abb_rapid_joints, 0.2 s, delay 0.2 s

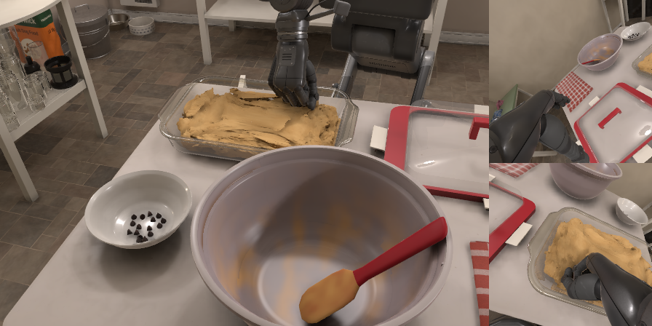R joints 107 30 -98 108 -106 69 -94, 487 -22 20, -27 20 -94, 96 3 -27, 0, tips 34 65 102, 21 42 63, 5 40 64, -9 37 59, -22 37 55. L joints 142 71 -87 97 92 -97 26, 458 401 319, 0 0 -100, -100 0 0, 96, tips 15 12 123, 21 -106 124, 4 -106 125, -13 -107 122, -28 -104 102. Torso joints 174. Base. Camera 1280 257 558, -68 -37 -64, -44 90 -6
T_ROB_R: MoveAbsJ [106.9,29.8,-98.5,108.2,-106.2,69.3,-93.7], vmax, fine, tool0;
T_ROB_R: g_MoveTo 0.0;
T_ROB_R: Set_thumb [34.4,64.8,102.2];
T_ROB_R: Set_index [20.5,41.8,63.3];
T_ROB_R: Set_middle [5.2,40.3,64.2];
T_ROB_R: Set_ring [-9.5,37.5,58.5];
T_ROB_R: Set_little [-22.3,37.1,54.9];
T_ROB_L: MoveAbsJ [142.0,71.0,-87.0,96.5,92.4,-97.4,25.7], vmax, fine, tool0;
T_ROB_L: g_MoveTo 96.0;
T_ROB_L: Set_thumb [15.0,12.0,123.1];
T_ROB_L: Set_index [21.1,-105.7,124.2];
T_ROB_L: Set_middle [4.0,-106.2,125.3];
T_ROB_L: Set_ring [-12.5,-106.9,121.5];
T_ROB_L: Set_little [-28.1,-104.4,102.2];
Set_torso [173.7];
Set_base [0.0,0.0,0.0];

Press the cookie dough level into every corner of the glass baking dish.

T_ROB_R: MoveAbsJ [104.2,27.4,-99.8,107.2,-110.1,67.8,-91.1], vmax, fine, tool0;
T_ROB_R: Set_thumb [34.1,65.3,101.8];
T_ROB_R: Set_index [20.5,41.8,63.2];
T_ROB_R: Set_middle [5.2,40.3,64.5];
T_ROB_R: Set_ring [-9.5,37.4,58.5];
T_ROB_R: Set_little [-22.2,37.1,54.9];
T_ROB_L: MoveAbsJ [141.8,71.0,-87.1,96.1,92.4,-97.2,25.4], vmax, fine, tool0;
Set_base [-0.2,-0.2,0.0];
